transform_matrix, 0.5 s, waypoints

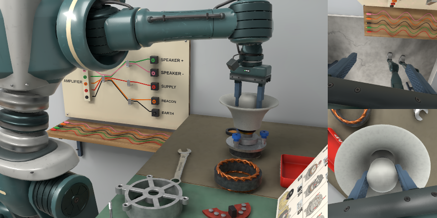R 446 -442 167, 0 0 -100, 11 99 0, 57. L 443 372 251, 0 0 -100, 0 -100 0, 110. Base. Camera -543 -737 481, 81 49 -31, 51 -86 -2
right matrix: -0.994 0.105 0.003 0.446 0.105 0.994 -0.002 -0.442 -0.003 -0.001 -1.000 0.167; gripper: 0.057
left matrix: 1.000 0.000 0.000 0.443 0.000 -1.000 0.000 0.372 0.000 0.000 -1.000 0.251; gripper: 0.110
base: 0.000 0.000 0.000

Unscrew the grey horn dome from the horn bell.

right matrix: -0.547 0.837 0.001 0.445 0.837 0.547 -0.004 -0.442 -0.004 -0.001 -1.000 0.168; gripper: 0.072
left matrix: 1.000 0.000 0.000 0.442 0.000 -1.000 0.000 0.372 0.000 0.000 -1.000 0.251
